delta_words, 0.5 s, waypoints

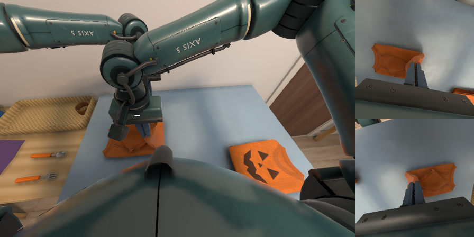R -95 322 203, -1 100 0, -99 -1 -11, 3. L -112 325 372, 0 100 0, 99 0 10, 4. Base. Head -6 52. Camera 488, 0 78 62, 100 0 0

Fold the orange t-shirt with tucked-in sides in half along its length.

R left 45 down 25 near 5 tipleft 3 open 3 L left 47 down 25 near 6 tipleft 3 close 4 B500500500
